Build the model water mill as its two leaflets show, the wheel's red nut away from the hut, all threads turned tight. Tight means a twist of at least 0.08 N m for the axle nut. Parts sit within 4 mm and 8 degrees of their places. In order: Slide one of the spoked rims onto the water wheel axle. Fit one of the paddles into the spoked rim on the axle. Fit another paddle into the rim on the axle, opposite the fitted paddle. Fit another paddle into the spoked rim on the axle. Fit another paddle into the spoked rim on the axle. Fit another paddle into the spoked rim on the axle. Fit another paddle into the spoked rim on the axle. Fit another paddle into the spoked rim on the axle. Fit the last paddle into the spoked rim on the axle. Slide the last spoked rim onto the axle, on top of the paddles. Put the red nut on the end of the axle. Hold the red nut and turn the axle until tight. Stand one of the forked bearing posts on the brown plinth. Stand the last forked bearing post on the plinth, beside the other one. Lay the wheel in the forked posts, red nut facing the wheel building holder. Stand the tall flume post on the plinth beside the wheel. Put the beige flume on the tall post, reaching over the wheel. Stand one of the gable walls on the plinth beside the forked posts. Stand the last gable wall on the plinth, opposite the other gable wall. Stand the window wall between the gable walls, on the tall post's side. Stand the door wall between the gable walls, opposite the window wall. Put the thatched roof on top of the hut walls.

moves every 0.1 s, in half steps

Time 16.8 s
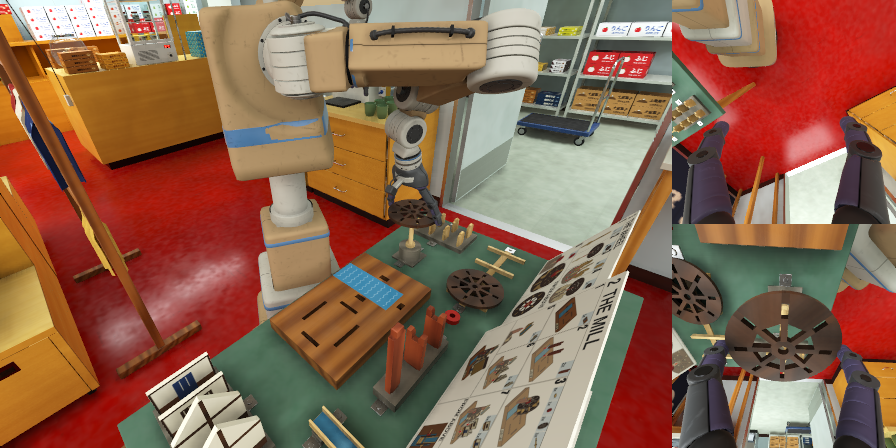C533 R546612433519597518429500571125t500428647i500570648e559517382 L518559555500600500473500596126t500575646i500426647e473476582

R499506497
R498506499
R498508499
R498522499e499514502
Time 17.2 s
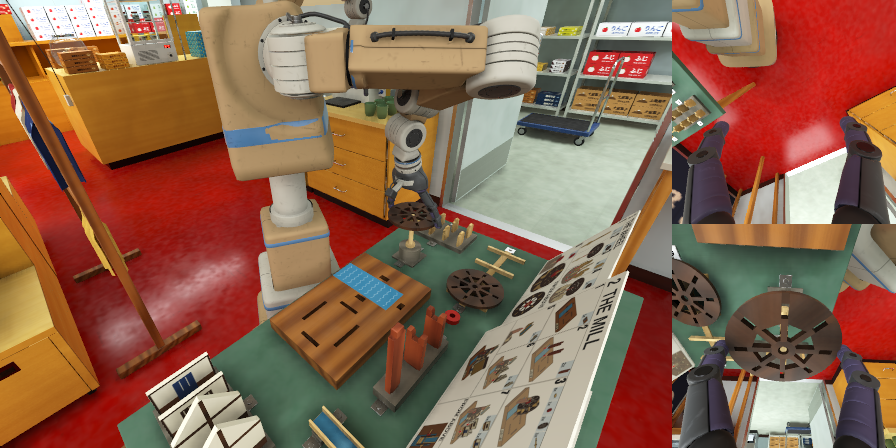C533 R546614433519597518430500571125t500428647i500570648e559519381 L518559555500600500473500596126t500575646i500426647e473476582

R498536499
R498544499
R496544498
R497544496
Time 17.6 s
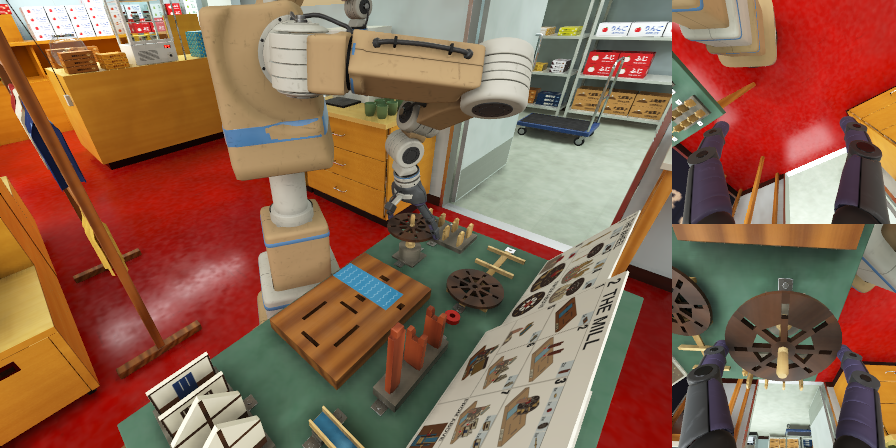C533 R546624433518597518429500571125t500428647i500570648e558525381 L518559555500600500473500596126t500575646i500426647e473476582

R497544496
R498540499
R498534499
R498524499
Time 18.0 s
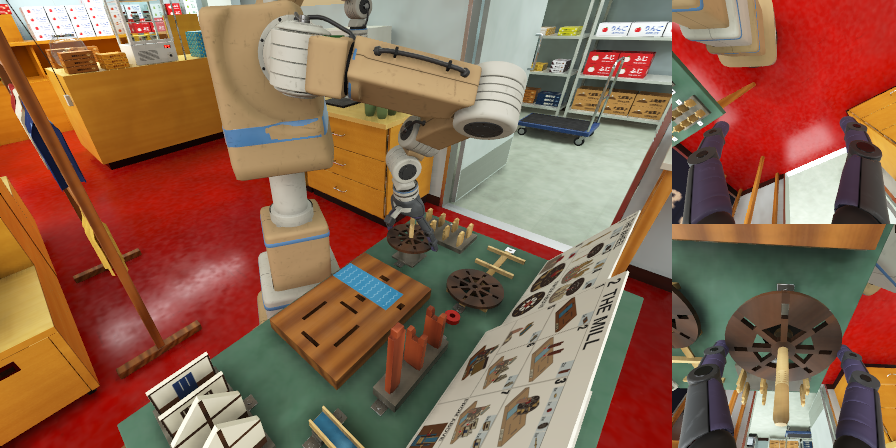C533 R546632433518597518429501571125t500428647i500570648e557533380 L518559554500600500473500596126t500575646i500426647e473476582

R498516499
R496510498
R496506498
R498502499
